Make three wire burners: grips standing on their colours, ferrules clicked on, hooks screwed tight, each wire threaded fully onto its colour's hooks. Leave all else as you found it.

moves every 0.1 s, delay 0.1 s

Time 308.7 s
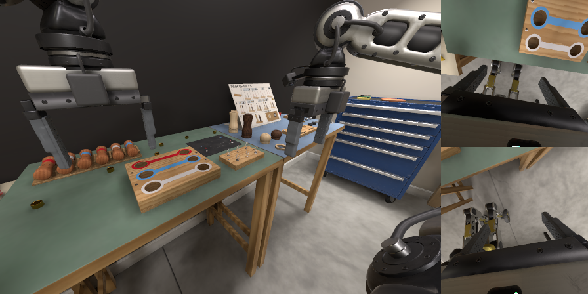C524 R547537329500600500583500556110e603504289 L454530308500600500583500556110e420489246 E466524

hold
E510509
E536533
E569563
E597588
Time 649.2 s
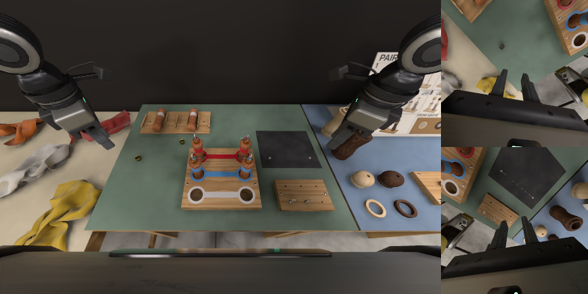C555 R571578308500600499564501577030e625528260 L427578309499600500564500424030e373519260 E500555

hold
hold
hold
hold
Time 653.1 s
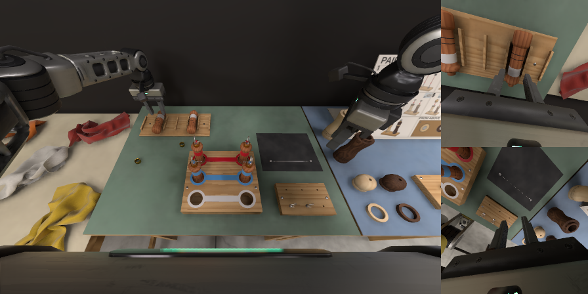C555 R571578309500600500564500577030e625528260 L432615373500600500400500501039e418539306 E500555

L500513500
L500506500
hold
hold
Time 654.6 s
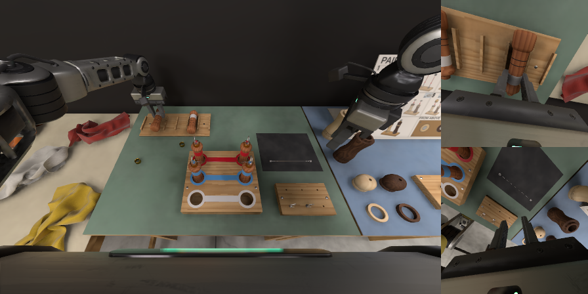C555 R571578309500600500564500577030e625528260 L432612373500600500400500500027e415536305 E500555

L500452489e481468493
L500449486e479469489
L500448484e480471487
L500448483e483472487
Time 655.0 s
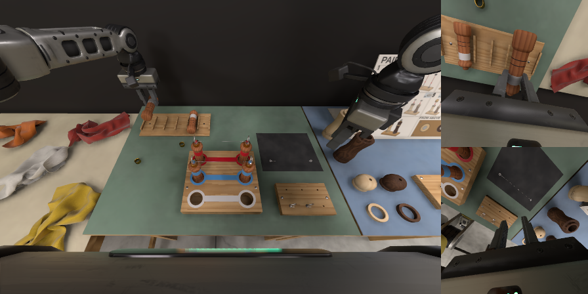C555 R571578309500600500564500577030e625528260 L431594369500600500400500500027e408526302 E500555

L500448483e487473488
L501450484
L501454486
L500466490
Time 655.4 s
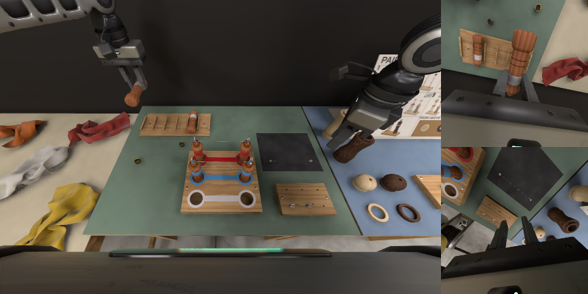C555 R571578309500600500564500577030e625528260 L432570361500600500400500500027e401512295 E500555

L500477493
L500489496
hold
hold
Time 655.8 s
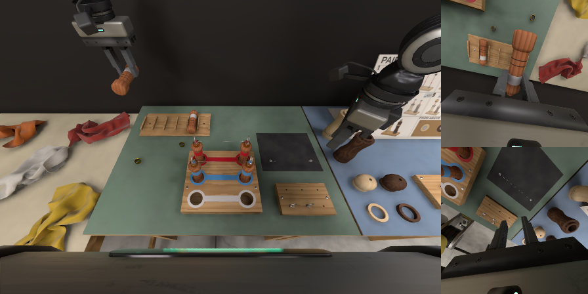C555 R571578309500600500564500577030e625528260 L432561358500600499400500500027e400510294 E500555

hold
hold
B498500500
B490500500
B475500500
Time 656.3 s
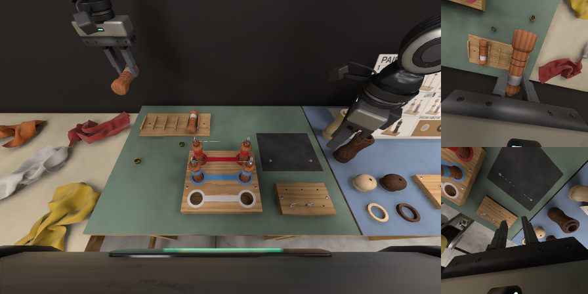C555 R571578308500600499564501577030e625528260 L432561358500600499400500500027e400510293 E500555

B460500500
B453500500
B455500500
B465500500
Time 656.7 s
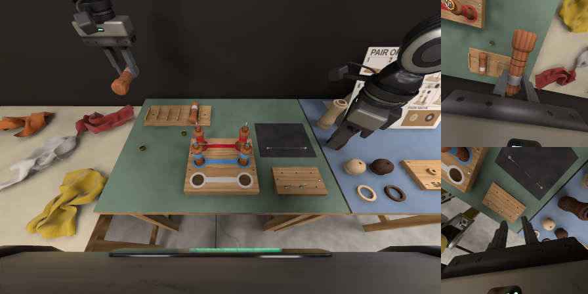C555 R571578309500600500564500577030e625528263 L432561358500600500400500500027e400510297 E500555

B481500500
hold
hold
hold
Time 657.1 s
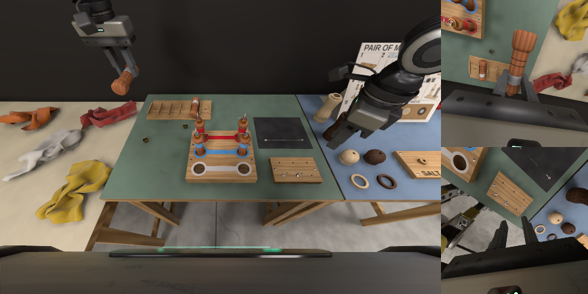C555 R571578308500600500564500577030e625528260 L432561358500600499400500500027e400510294 E500555

hold
L500499499
hold
hold
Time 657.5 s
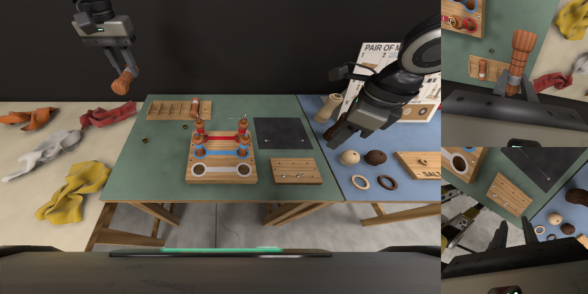C555 R571578309500600500564500577030e625528260 L432561358500600499400500500027e400510294 E500555

hold
L504503496504502498500
L510507492508504496500
L517512485515507493500
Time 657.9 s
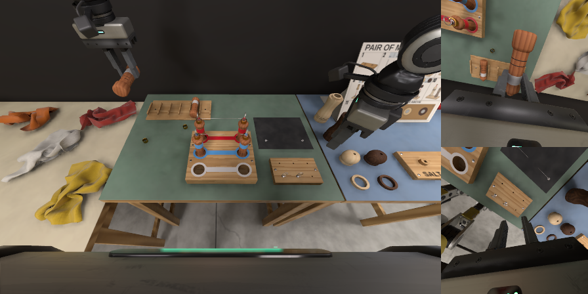C555 R571578309500600500564500577030e625528260 L434563357503600505400503503027e396511291 E500555

L523516478520509491500
L528518473524511488500
L532518471526513487500
L534519470527513487500
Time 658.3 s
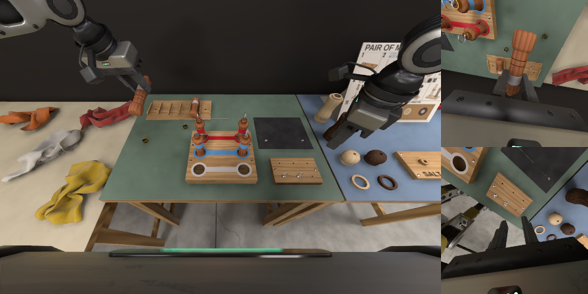C555 R571578309500600500564500577030e625528260 L443569348518593532402513518027e385516281 E500555

L534518470527513487500
L531516471524512488500
L528514473522511489500
L525512475520510490500
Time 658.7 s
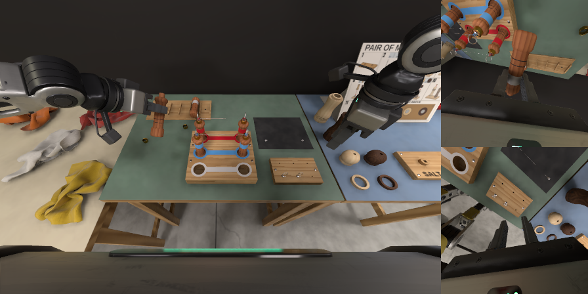C555 R571578309500600500564500577030e625528260 L458577334543567561412518543027e374529264 E500555

L522510478518509492500e494523482
L519509481517508493500e497524486
L518509482516508493500e499525487
L518509482515508493500e500526488
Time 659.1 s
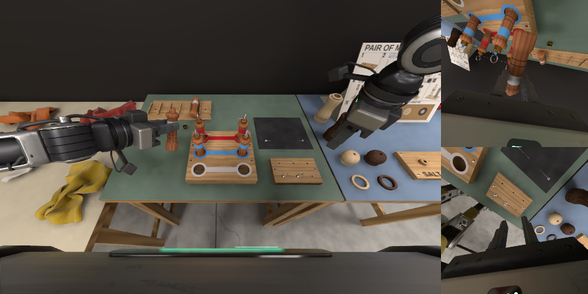C555 R571578309500600500564500577030e625528260 L467581325558544568420516558027e372539257 E500555

L517510481515507493500e502527488
L517510481515507493500e503529487
L516510481515507494500e505530486
L515511482514506494500e507532484
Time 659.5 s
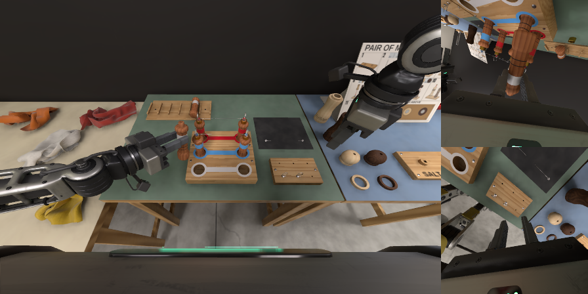C555 R571578309500600500564500577030e625528260 L473585318568526569427511568027e373547253 E500555

L515511482513506494500e509531484
L515512482513506494500e510530484
L513511484511505495500e509524489
L510509487509504496500e507516495
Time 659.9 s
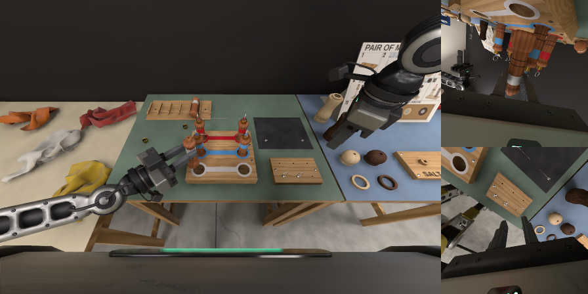C555 R571578309500600500564500577030e625528260 L480590310575505566434502575027e377563245 E500555

L506504493505503498500
L503501497
hold
hold
L500500500501500500500
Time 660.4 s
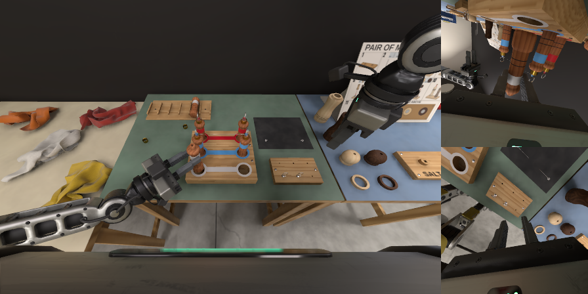C555 R571578309500600500564500577030e625528260 L482591308577501564436500577027e378565245 E500555

hold
hold
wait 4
L500500501
hold
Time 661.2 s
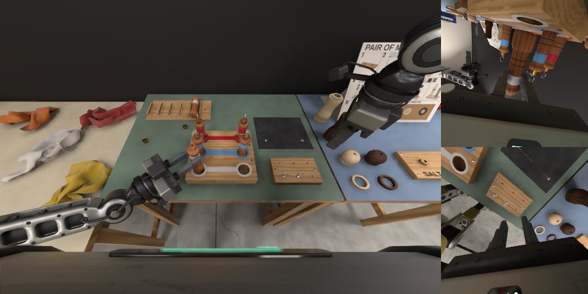C555 R571578309500600500564500577030e625528260 L482591308577500564436500577027e378565245 E500555

hold
hold
L500503500
L500507499
L500512499
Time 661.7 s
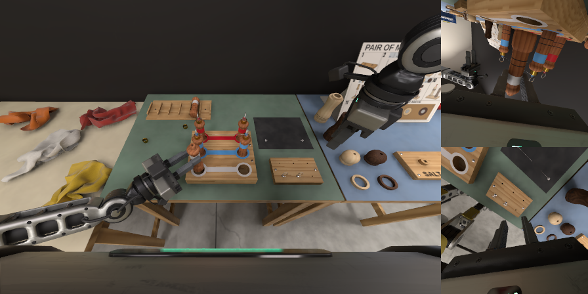C555 R571578309500600500564500577030e625528260 L481592309577500564436500577027e379565246 E500555

L500516499
L500516500
L500516500
L499512500
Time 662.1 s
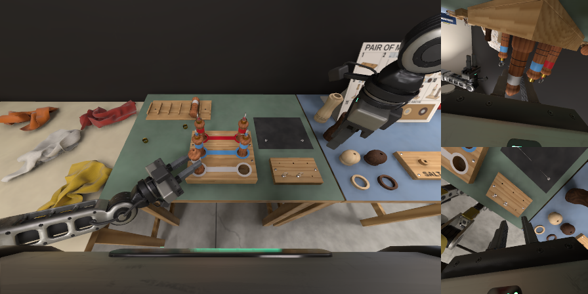C555 R571578309500600500564500577030e625528260 L482598308577500564436500577027e380568246 E500555

L500508500499500500523
hold
hold
hold
